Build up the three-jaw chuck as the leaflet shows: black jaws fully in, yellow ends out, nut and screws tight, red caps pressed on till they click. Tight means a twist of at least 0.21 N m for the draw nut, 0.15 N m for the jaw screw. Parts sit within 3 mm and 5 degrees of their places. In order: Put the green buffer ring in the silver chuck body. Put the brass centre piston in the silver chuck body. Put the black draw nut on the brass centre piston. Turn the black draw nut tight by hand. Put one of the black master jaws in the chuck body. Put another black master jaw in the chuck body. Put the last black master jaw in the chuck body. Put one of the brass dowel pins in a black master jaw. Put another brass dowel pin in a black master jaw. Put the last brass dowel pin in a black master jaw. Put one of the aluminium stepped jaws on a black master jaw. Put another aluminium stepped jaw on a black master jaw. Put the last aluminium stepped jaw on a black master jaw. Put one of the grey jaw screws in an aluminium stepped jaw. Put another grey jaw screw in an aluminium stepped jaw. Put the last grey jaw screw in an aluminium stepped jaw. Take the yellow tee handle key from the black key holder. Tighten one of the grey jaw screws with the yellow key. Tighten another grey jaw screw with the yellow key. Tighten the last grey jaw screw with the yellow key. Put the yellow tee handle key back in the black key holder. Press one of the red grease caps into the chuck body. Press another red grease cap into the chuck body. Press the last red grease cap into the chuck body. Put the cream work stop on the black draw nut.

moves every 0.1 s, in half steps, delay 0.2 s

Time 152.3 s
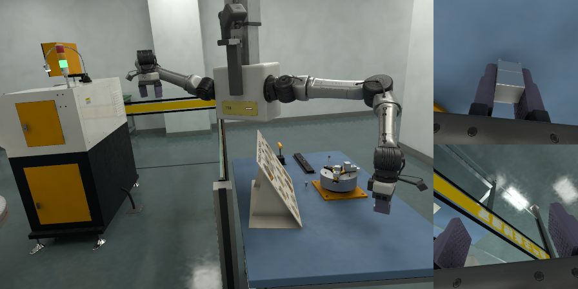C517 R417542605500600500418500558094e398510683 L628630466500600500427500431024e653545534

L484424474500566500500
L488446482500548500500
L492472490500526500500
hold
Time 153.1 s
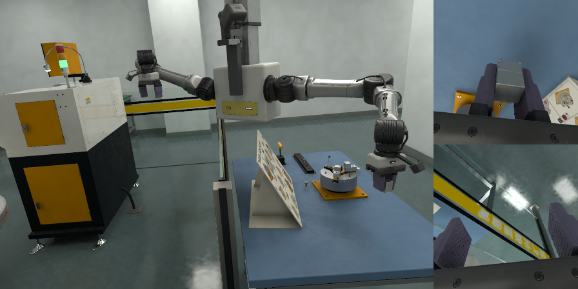C517 R417542605500600500418500558094e398510683 L623610460500600500401500484024e652543533

B510485520
B516477530
B521470539
B524462548
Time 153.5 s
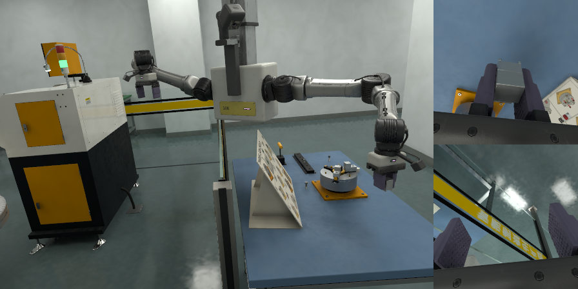C517 R413542600500600500416500555094e393510679 L625610463500600500402500480024e651543537

B526455556
B528448562
B528442566
B527438570
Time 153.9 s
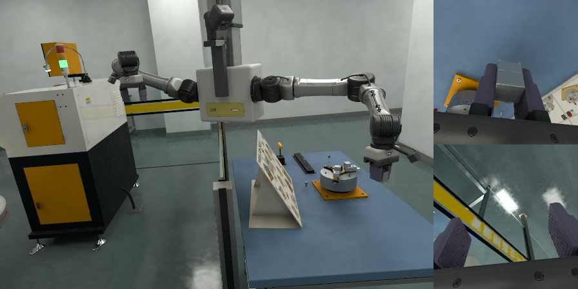C517 R399542583500600500409500542094e369510660 L629610479500600500406500465024e645543554

B525435572
B521433573
B517433572
B512436568
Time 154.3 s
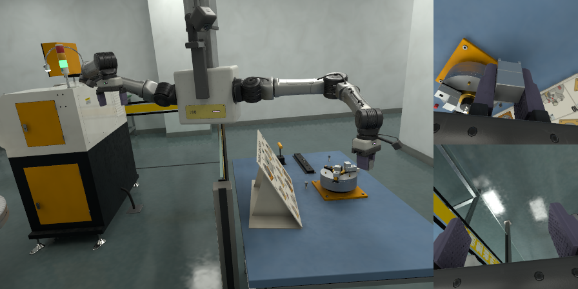C517 R382542561500600500402500522094e339510630 L629610507500600500415500447024e630543582

B508440564
B505445559
B503452551
B500460543
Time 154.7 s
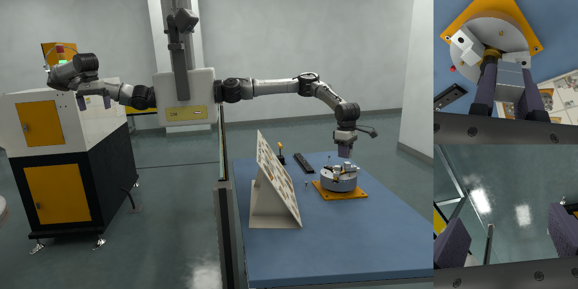C517 R371541543500600500400500502094e314510600 L624610539500600500428500431024e609543613

B498469534
B499478525
B500487514
hold
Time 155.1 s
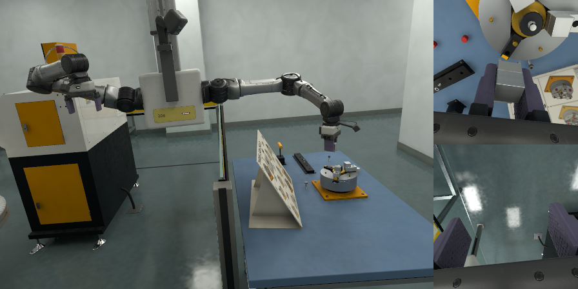C517 R366542533500600500401500489094e300510579 L617611561500600500437500422024e590543635

hold
hold
hold
hold
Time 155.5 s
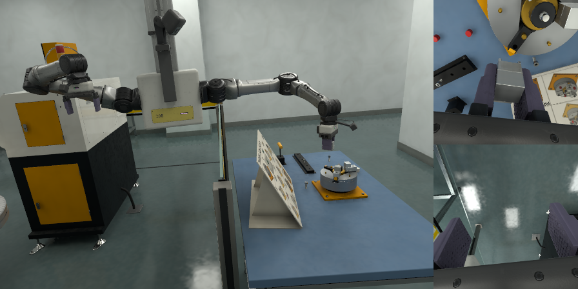C517 R366542532500600500401500489094e300510578 L617610562500600500437500422024e589543636

hold
hold
hold
L500514492500514500500
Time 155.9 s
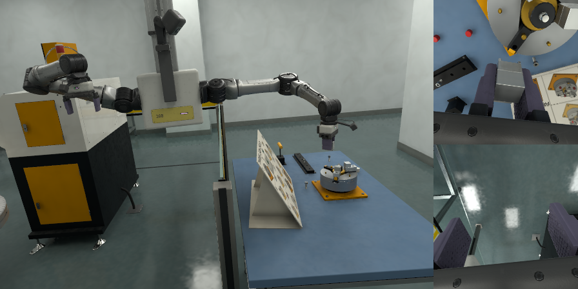C517 R366542532500600500401500489094e300510578 L617610562500600500437500422024e589543636

L498528482500530500500
L498542474500544500500
L497546472500548500500
L499548480502536500500
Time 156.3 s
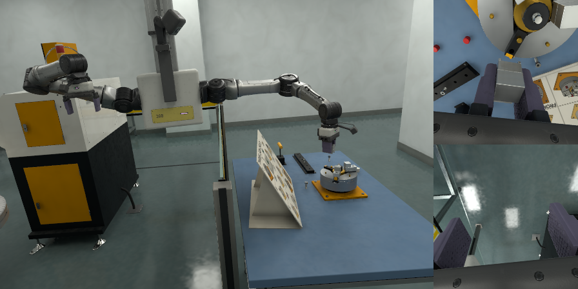C517 R366542532500600500401500489094e300510578 L617615559500600500424500435024e589546632

L500542490500518500500
L500526498500506500500
hold
hold
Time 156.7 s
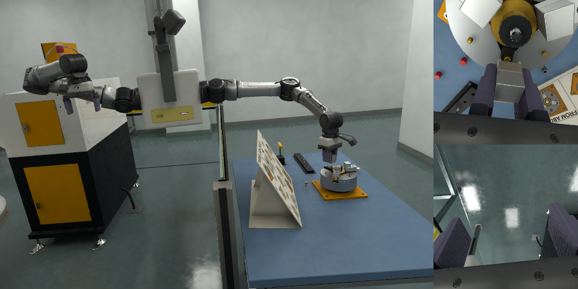C517 R366541532500600500401500489094e300510578 L616624556499600500414500449024e589549628

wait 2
L500500500
L500504498
L500508498
L500510500
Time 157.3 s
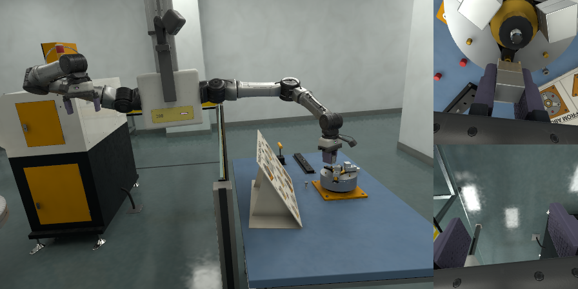C517 R366542532500600500401500489094e300510578 L616624556500600500414500450024e589549627

L500510500
L500510500
L500510500
L500512500
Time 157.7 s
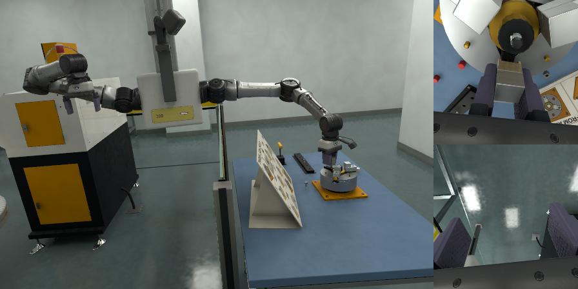C517 R366542532500600500401500489094e300510578 L616626556500600501414500449024e589550627

L500512500
L500512500
L502510500
L502508500
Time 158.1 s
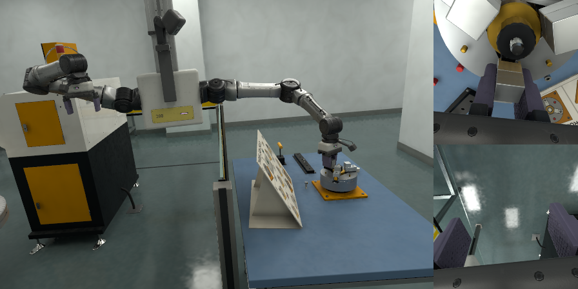C517 R366542532500600500401500489094e300510578 L616629556500600500414500449024e589551626

L500508500
hold
hold
L500502500500502500510
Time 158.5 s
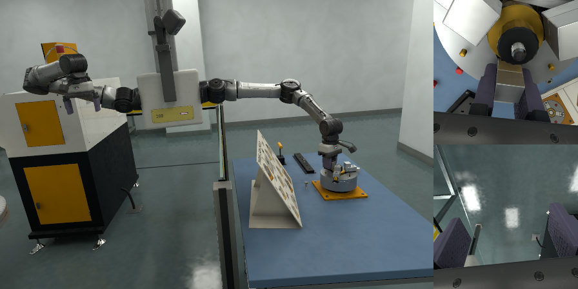C517 R366542532500600500401500489094e300510578 L616630556500600500414500449024e589552625

L500502500500502500507
L500502500500500500500
hold
hold
hold
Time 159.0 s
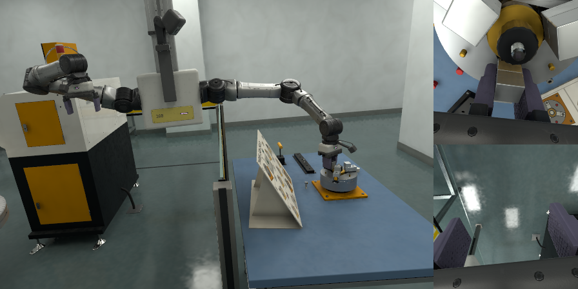C517 R366542532500600500401500489094e300510578 L616630556500600500413500450024e589552625

hold
hold
L500470500
L500438500
L504414507500498500500
